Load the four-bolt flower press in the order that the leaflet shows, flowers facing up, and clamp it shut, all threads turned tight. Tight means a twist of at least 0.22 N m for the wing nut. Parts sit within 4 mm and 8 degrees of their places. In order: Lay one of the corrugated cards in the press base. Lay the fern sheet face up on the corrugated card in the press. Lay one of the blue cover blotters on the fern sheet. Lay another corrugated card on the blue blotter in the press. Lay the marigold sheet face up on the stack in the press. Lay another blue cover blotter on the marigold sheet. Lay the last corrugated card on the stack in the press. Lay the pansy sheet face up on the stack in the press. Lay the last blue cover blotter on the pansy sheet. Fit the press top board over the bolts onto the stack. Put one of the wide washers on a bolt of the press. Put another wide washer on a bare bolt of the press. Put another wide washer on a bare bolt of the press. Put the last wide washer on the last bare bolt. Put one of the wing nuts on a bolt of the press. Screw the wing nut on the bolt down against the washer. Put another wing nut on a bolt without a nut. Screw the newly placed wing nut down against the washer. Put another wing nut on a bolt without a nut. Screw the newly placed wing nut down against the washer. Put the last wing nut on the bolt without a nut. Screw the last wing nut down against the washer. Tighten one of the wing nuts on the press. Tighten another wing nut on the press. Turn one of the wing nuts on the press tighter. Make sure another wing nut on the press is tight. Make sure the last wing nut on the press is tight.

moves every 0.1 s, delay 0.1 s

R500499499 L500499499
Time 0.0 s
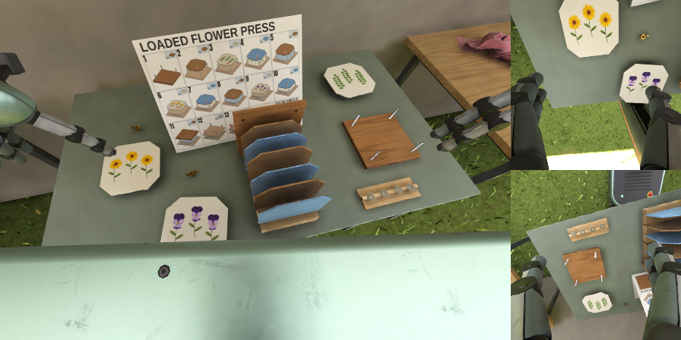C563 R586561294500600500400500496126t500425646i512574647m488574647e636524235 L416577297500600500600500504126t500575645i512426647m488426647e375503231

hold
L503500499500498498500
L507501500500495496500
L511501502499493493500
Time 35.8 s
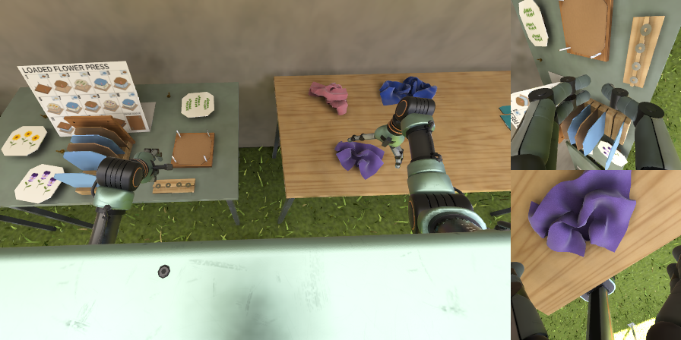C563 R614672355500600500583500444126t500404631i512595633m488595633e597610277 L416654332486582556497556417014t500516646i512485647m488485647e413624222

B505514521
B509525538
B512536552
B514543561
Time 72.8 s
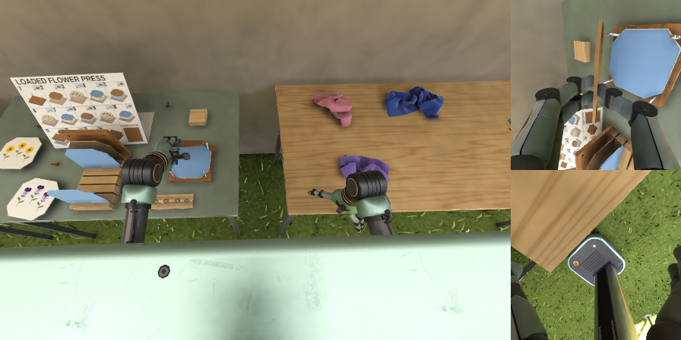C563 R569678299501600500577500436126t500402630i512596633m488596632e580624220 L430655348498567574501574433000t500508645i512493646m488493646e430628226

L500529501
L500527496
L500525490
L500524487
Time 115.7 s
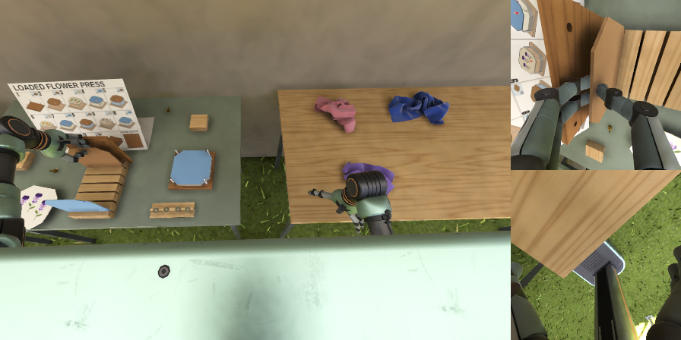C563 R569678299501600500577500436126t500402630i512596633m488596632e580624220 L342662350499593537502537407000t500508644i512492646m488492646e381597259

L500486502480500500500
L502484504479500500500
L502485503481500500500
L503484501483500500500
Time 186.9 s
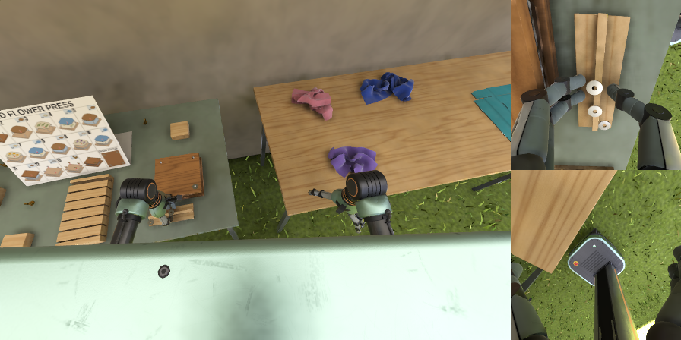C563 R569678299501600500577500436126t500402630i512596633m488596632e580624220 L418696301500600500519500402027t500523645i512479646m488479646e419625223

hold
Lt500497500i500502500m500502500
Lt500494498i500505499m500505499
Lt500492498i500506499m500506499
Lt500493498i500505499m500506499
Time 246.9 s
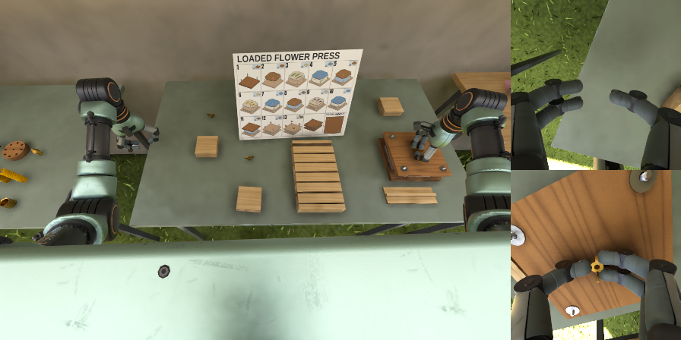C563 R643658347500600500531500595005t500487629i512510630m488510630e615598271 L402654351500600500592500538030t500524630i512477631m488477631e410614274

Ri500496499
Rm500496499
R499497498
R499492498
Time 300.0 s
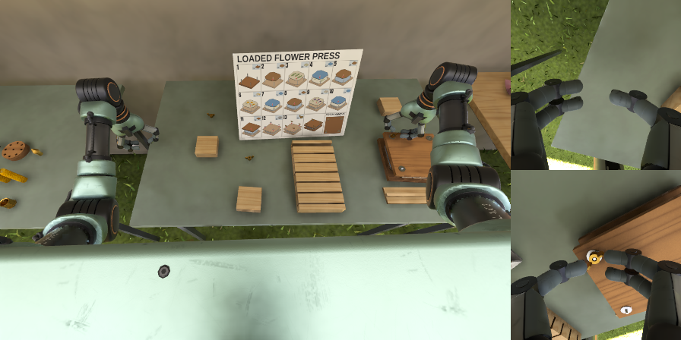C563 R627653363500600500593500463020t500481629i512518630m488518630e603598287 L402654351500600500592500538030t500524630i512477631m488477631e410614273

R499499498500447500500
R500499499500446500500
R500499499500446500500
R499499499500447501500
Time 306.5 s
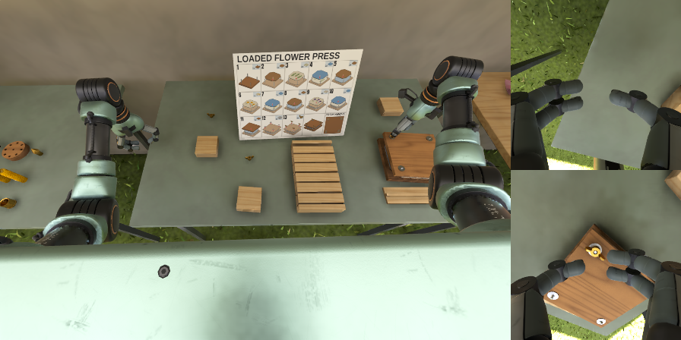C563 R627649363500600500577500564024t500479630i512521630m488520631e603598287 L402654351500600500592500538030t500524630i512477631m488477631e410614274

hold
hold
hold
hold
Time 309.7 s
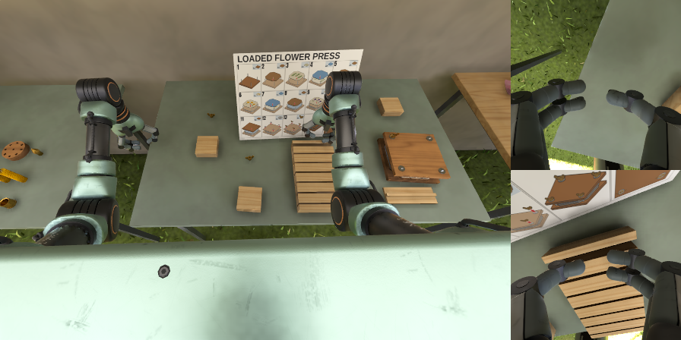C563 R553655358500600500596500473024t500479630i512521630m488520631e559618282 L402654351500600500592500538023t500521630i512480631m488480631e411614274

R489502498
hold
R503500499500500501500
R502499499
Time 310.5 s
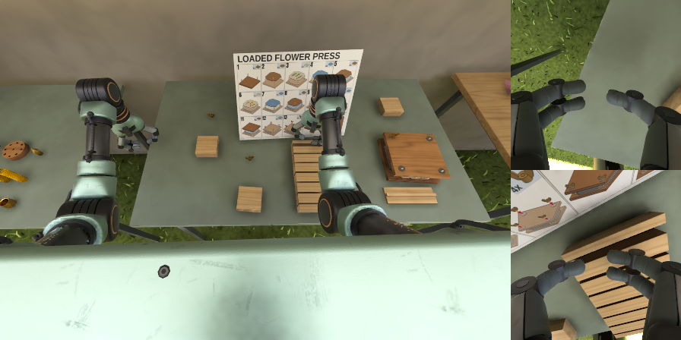C563 R547656358500600500594500466024t500479630i512521630m488520631e552618281 L402654351500600500592500538024t500521630i512480631m488480631e411614274

R502500499
hold
hold
hold
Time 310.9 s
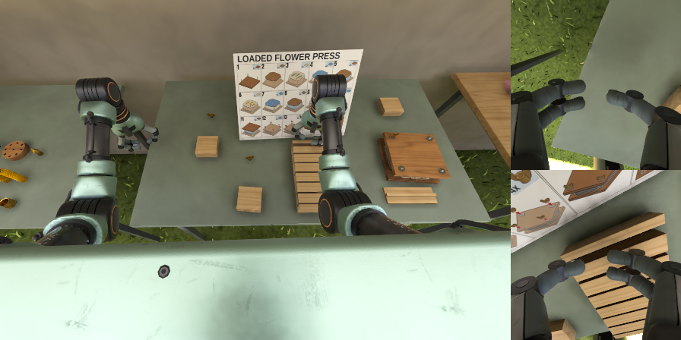C563 R548656358500600500594500466024t500479630i512521630m488520631e552618281 L402654351500600500592500538024t500521630i512480631m488480631e411614274

B498504503
B493514511
B487528521
B481540529
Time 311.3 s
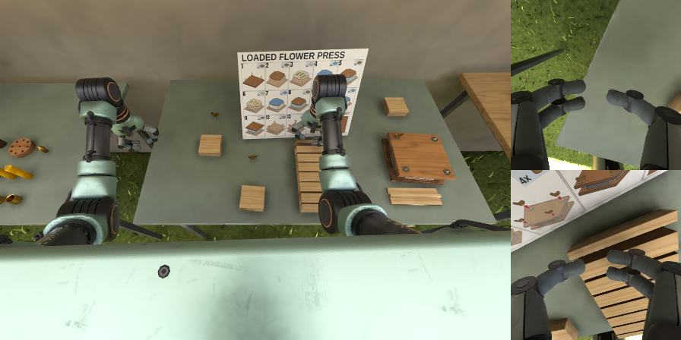C564 R547657357499600500594501466024t500479630i512521630m488520631e551618280 L401653350499600500592501538024t500521630i512480631m488480631e410614274

B476548535
L496500497 B475549536
B479544532
B484534526
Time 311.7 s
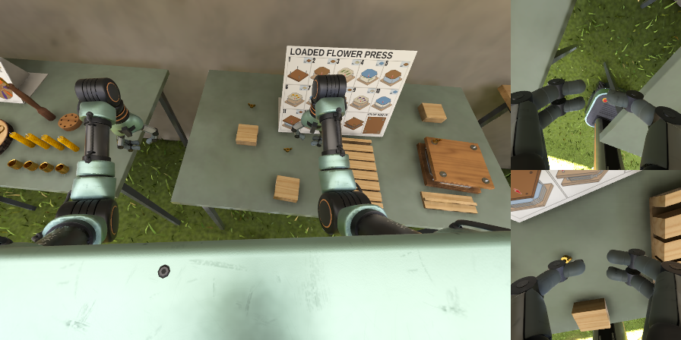C563 R548656358500600500594500466024t500479630i512521630m488520631e557619282 L403654351501600500592499538024t500521630i512480631m488480631e416614276

B490520516
hold
hold
hold
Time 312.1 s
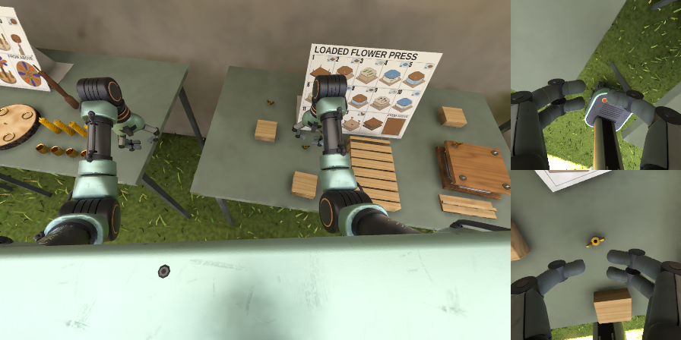C563 R549656358500600500594500466024t500479630i512521630m488520631e554618282 L403654351501600500592499538024t500521630i512480631m488480631e413614275

hold
hold
hold
hold
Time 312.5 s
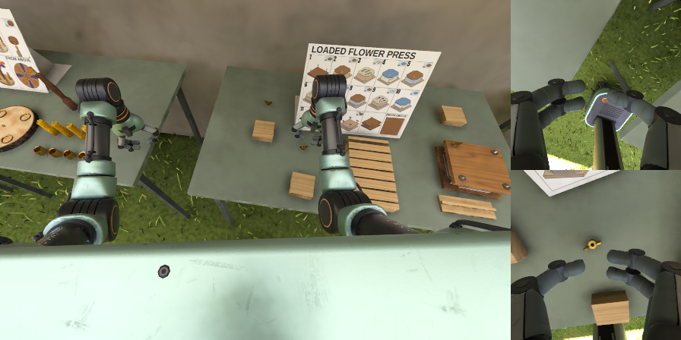C563 R548656358500600500594500466024t500479630i512521630m488520631e552618281 L402654351500600500592500538024t500521630i512480631m488480631e411614274

hold
hold
hold
R500502500500518500500
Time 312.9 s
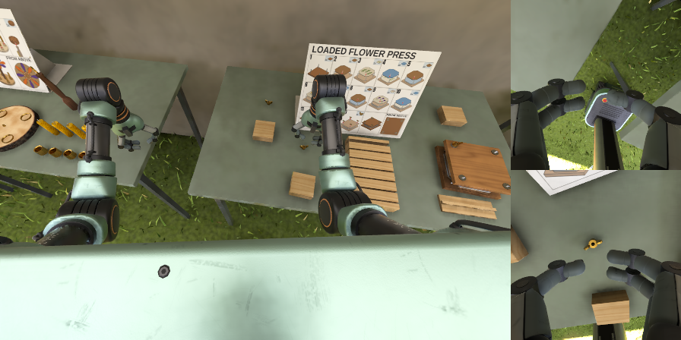C563 R547657358500600500594500466024t500479630i512521630m488520631e551618281 L402654351500600500592500538024t500521630i512480631m488480631e411614273

R500504501500536500500
R500505502500542500500
R500507503500543500500
R500511503500540500500
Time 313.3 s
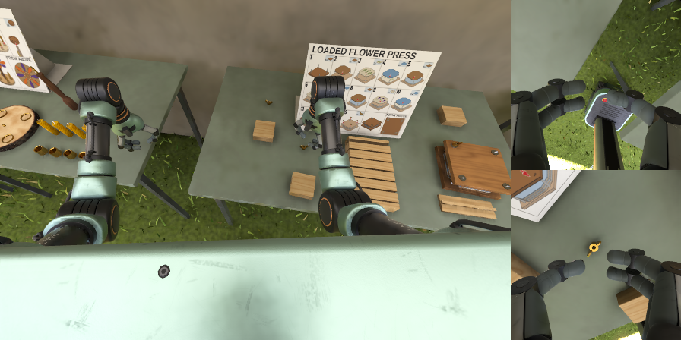C563 R547659359500600500566500425024t500479630i512521630m488520631e552618281 L402654351500600500592500538024t500521630i512480631m488480631e411614274

R500515502501536500500
R500521500501522500500
R501525499500508500500
R501521499
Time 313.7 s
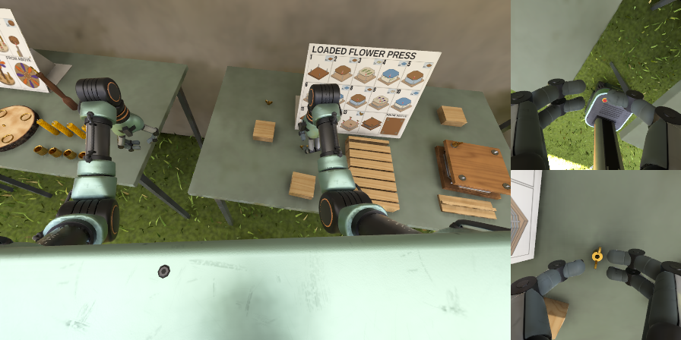C563 R547667360500600500529500404024t500479630i512521630m488520631e552618281 L402654351500600500592500538024t500521630i512480631m488480631e411614274

R500514499
R500507499
hold
hold
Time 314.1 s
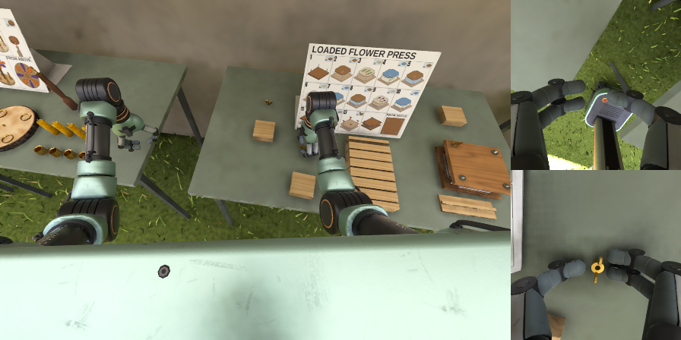C563 R547672360500600500529500404024t500479629i512521630m488520630e552619281 L402654351500600500592500538024t500521630i512480631m488480631e411614274

Rt500504500i500495500m500495500
hold
Rt500504500m500495500
Rt500503500i500495500m500495500
Rt500503500m500495500
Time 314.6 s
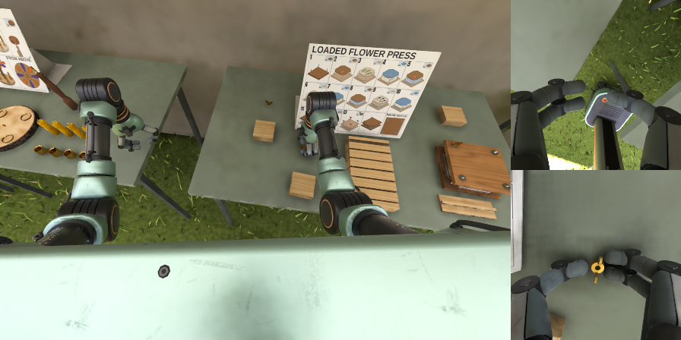C563 R547672360500600500529500404016t500483629i512516630m488516630e553619280 L402654351500600500592500538024t500521630i512480631m488480631e411614274

Ri500496500m500495500
Rt500503500i500495500m500495500
Rt500504500m500495500
Rt500499500i500501500m500500501
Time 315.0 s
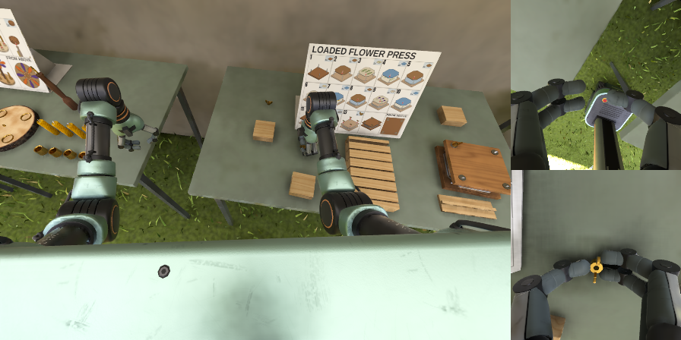C563 R547672360500600500529500404009t500485629i512512630m488511630e553619281 L402654351500600500592500538024t500521630i512480631m488480631e411614274

Rt500501499i500500499m500499499
Rt500503498i500498498m500497498
Rt500505497i500496498
Rt500504498
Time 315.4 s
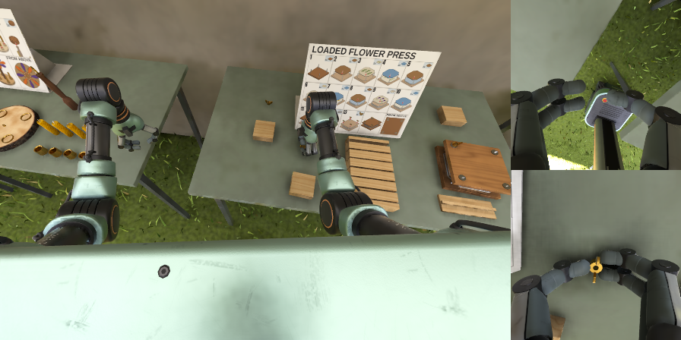C563 R547672360500600500529500404008t500485629i512512630m488510630e553619281 L402654351500600500592500538024t500521630i512480631m488480631e411614274

Rt500504498m500496498
hold
Ri500497499
hold
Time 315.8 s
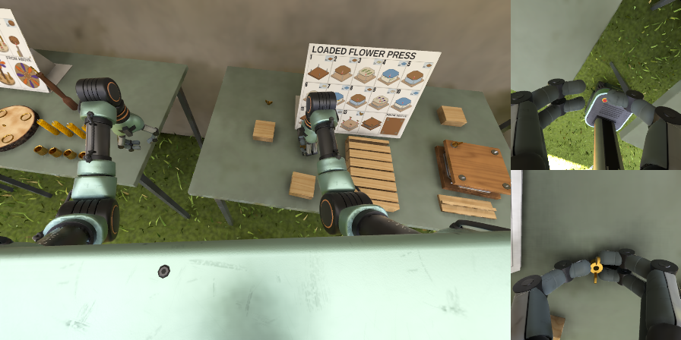C563 R547672360500600500529500404007t500486628i512511630m488510630e553619281 L402654351500600500592500538024t500521630i512480631m488480631e411614274

hold
hold
hold
hold
R500494499
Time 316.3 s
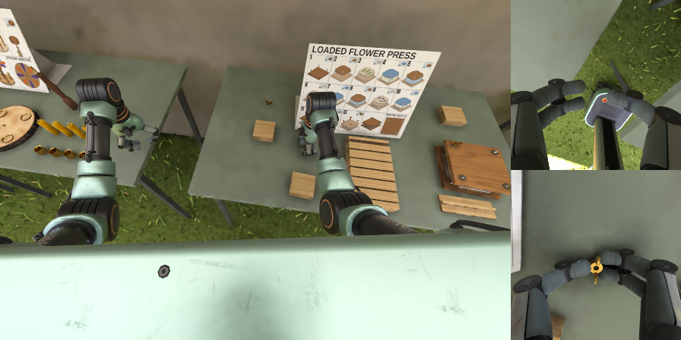C563 R547672360500600500529500404007t500486628i512511630m488510630e553619280 L402654351500600500592500538024t500521630i512480631m488480631e411614274

R501488499500498500500
R504481497500489500500
R508478494500478500500
R512485490500466500500
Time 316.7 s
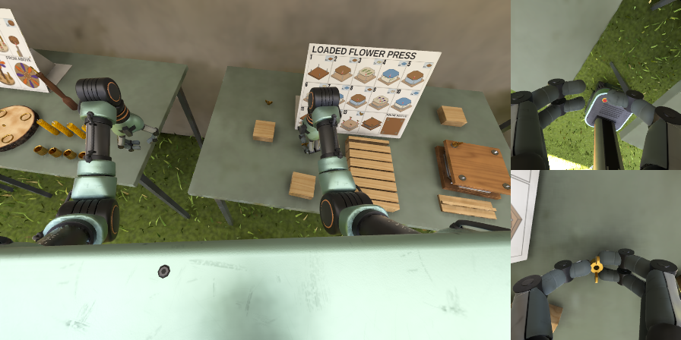C563 R548667359500600500540500408007t500486628i512510630m488510630e553619280 L402654351500600500592500538024t500521630i512480631m488480631e411614273

R514492488500457500500
R515496487500454500500
R516496487500453500500t500504499i500497499m500495498
R516497487500452500500
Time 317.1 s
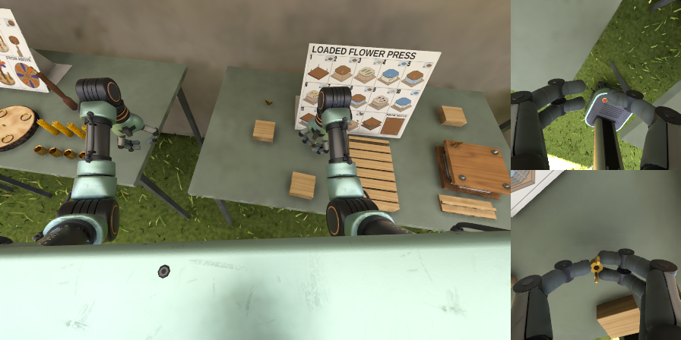C563 R554663355500600500587500450007t500486628i512510630m488510630e556621277 L402654351500600500592500538024t500521630i512480631m488480631e411614274

R515496488500453500500m500495498
R515496488499453500500t500504499i500497499
R515496487499452500500
R515497487500453500500t500505498
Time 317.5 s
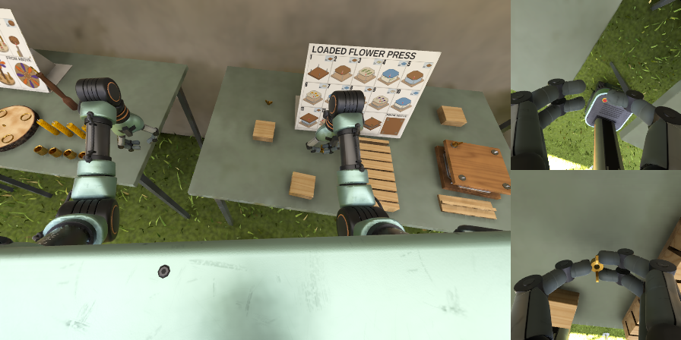C563 R561662350500600500598500519005t500487629i512510630m488509630e562623273 L402654351500600500592500538024t500521630i512480631m488480631e411614274

R515496488500453501500
R515496488500454500500
R515496487500453500500
R515497487499453500500
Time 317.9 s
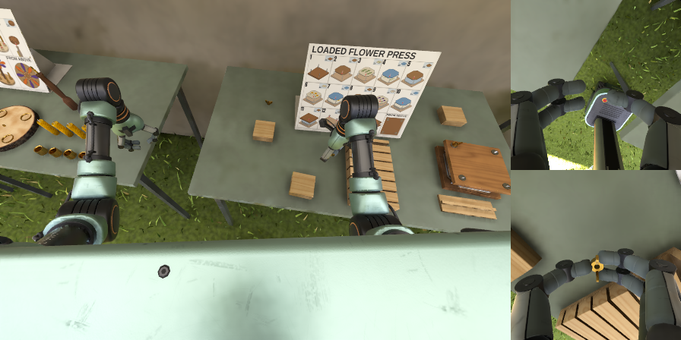C563 R567661344500600500562500578005t500487629i512510630m488509630e569624268 L402654351500600500592500538024t500521630i512480631m488480631e411614274

R515496488500452500500
R515496488500452500500
R515496487500453500500
R515496487499453500500
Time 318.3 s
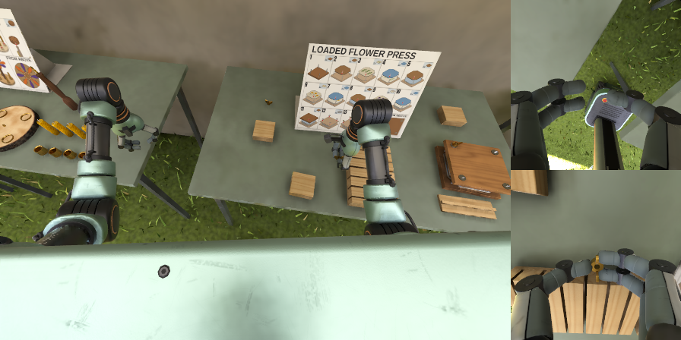C563 R573659339500600500495500600005t500487629i512510630m488509630e577624264 L402654351500600500592500538024t500521630i512480631m488480631e411614274

R515496487499453500500
R515496488500453501500
R515497488500453501500
R515497487500452500500
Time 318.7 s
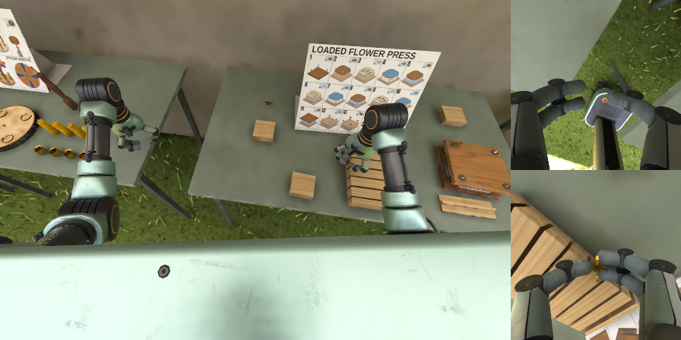C563 R580658334500600500432500573005t500487629i512510630m488509630e587623259 L402654351500600500592500538024t500521630i512480631m488480631e411614274

R515496487500452500500
R515496487500453500500
R515496488500453500500
R515496488500453500500
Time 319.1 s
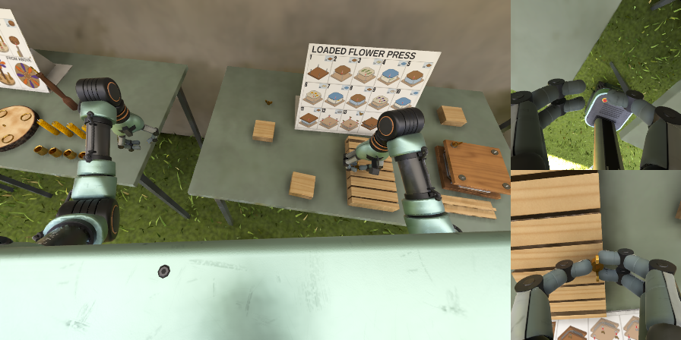C563 R587657329500600500400500510005t500487629i512510630m488509630e598619253 L402654351500600500592500538024t500521630i512480631m488480631e411614274

R515496488500453500500
R515496488500453500500
R515496487500453500500
R514496487500454500500
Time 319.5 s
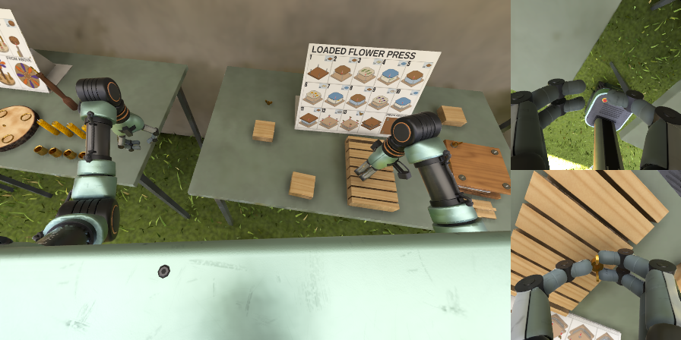C563 R592656325500600500414500449005t500487629i512510630m488509630e609612248 L402654351500600500592500538024t500521630i512480631m488480631e411614274

R514496487500453500500
R515496488500453500500
R514496488500456500500
R508497492500473500500
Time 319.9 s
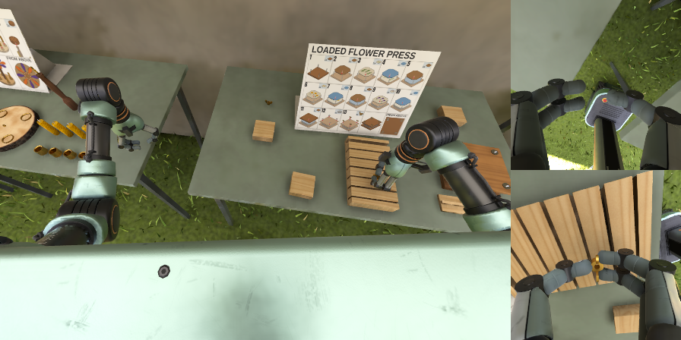C563 R600654319500600500475500403005t500487629i512510630m488509630e621601243 L402654351500600500592500538024t500521630i512480631m488480631e410614274

R502498497500490501500
hold
hold
R500499499
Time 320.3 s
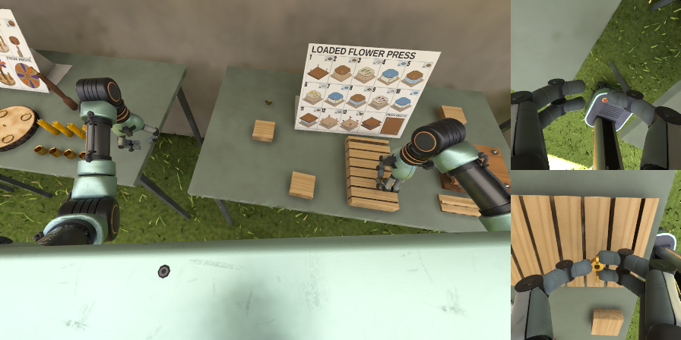C563 R601654318499600500492500400005t500487629i512510630m488509630e625596242 L402654351500600500592500538024t500521630i512480631m488480631e411614274

hold
B503498496
B510491486
B521481471
B531471457
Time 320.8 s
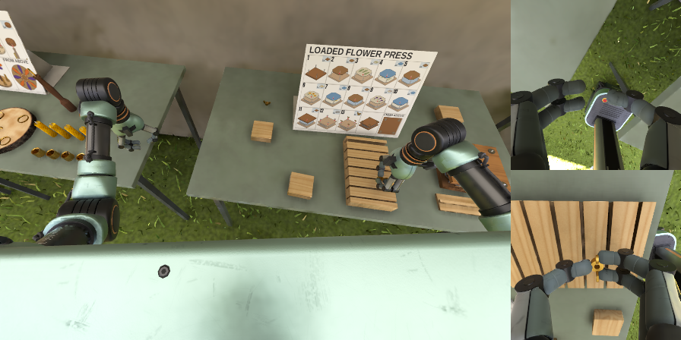C563 R601653319500600500492500400005t500487629i512510630m488509630e626596243 L402654352501600500592499538024t500521630i512480631m488480631e412614275

B538465447
R504503502499500500500 B542460441
B542460440
B540461442
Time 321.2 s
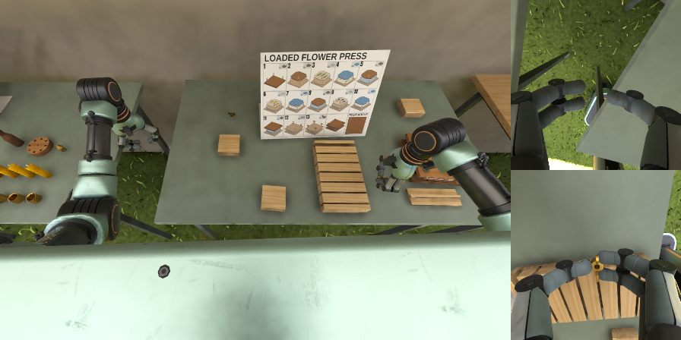C563 R601654318500600500492500400005t500487629i512510630m488509630e627596242 L402654351500600500592500538024t500521630i512480631m488480631e414614279

B536466448
B528474459
B519483472
B507493489
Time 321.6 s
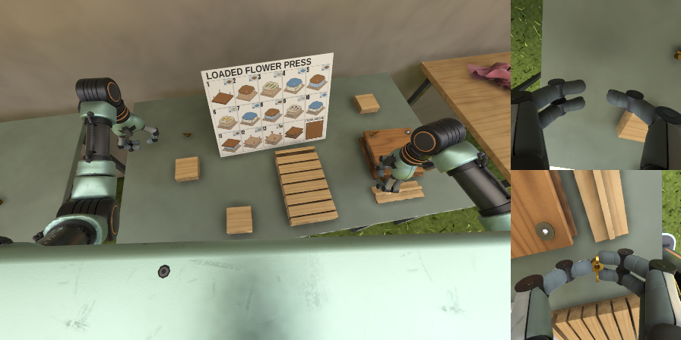C564 R600654317500600499492499400005t500487629i512510630m488509630e624596241 L401654350500600500592500538024t500521630i512480631m488480631e409614273

hold
hold
hold
hold
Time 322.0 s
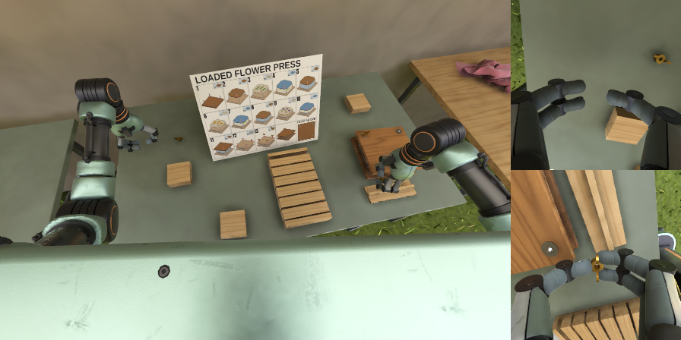C563 R601653318500600500492500400005t500487629i512510630m488509630e625596242 L402654351500600500592500538024t500521630i512480631m488480631e410614274

hold
hold
hold
hold
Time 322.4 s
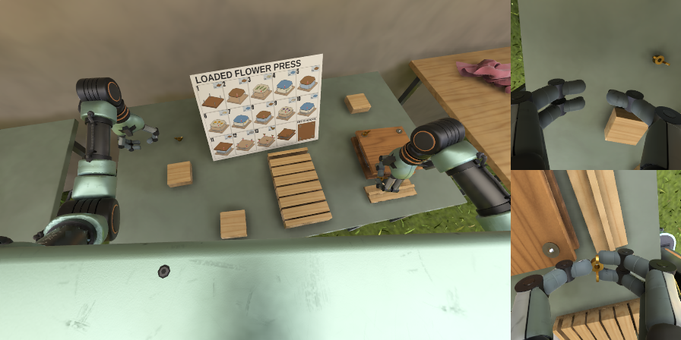C563 R601654318500600499492499400005t500487629i512510630m488509630e624597242 L402654351500600500592500538024t500521630i512480631m488480631e410614274

hold
R499490515
R499484532
R498495538500499500500
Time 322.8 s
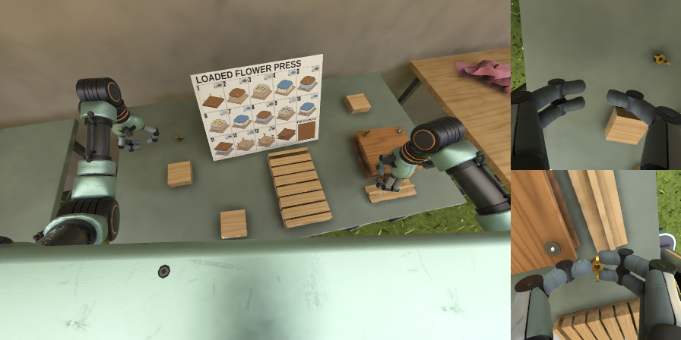C563 R601652321500600500491500400005t500487629i512510630m488509630e623599245 L402654351500600500592500538024t500521630i512480631m488480631e410614274

R498510535
R498510520501499499500
hold
hold
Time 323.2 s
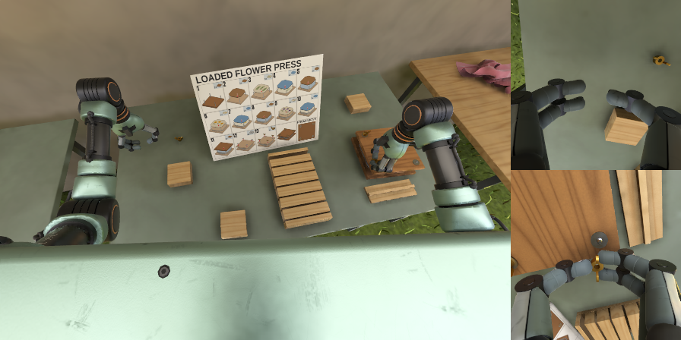C563 R600653334499600499492499400005t500487629i512510630m488509630e609611256 L402654351500600500592500538024t500521630i512480631m488480631e411614273

hold
R508500496500499500500
R515502494500497500500
R514503494500494500500
